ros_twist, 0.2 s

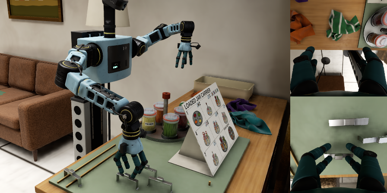R 516 -474 64, 0 -1 -100, 100 -3 0, 35, tips 19 -26 131, 19 25 131, -19 25 131, -19 -25 131. L 363 324 310, 0 0 -100, 0 -100 0, 112, tips 19 66 131, 19 -66 131, -19 -66 131, -19 66 131. Base. Camera 973 -1160 611, -48 82 -31, 86 52 3

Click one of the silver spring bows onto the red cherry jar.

right_twist: {linear: {x: 0.001, y: 0.001, z: -0.004}, angular: {x: 0.00, y: 0.00, z: 0.00}}
right_gripper: {position: 0.035}
right_thumb: {thumb_x: 0.000, thumb_y: 0.000, thumb_z: 0.000}
right_index: {index_x: 0.000, index_y: 0.000, index_z: 0.000}
right_middle: {middle_x: 0.000, middle_y: 0.000, middle_z: 0.000}
right_ring: {ring_x: 0.000, ring_y: 0.000, ring_z: 0.000}
left_twist: {linear: {x: 0.000, y: 0.000, z: 0.000}, angular: {x: 0.00, y: 0.00, z: 0.00}}
left_gripper: {position: 0.112}
left_thumb: {thumb_x: 0.000, thumb_y: 0.000, thumb_z: 0.000}
left_index: {index_x: 0.000, index_y: 0.000, index_z: 0.000}
left_middle: {middle_x: 0.000, middle_y: 0.000, middle_z: 0.000}
left_ring: {ring_x: 0.000, ring_y: 0.000, ring_z: 0.000}
cmd_vel: {linear: {x: 0.000, y: 0.000}, angular: {z: 0.00}}
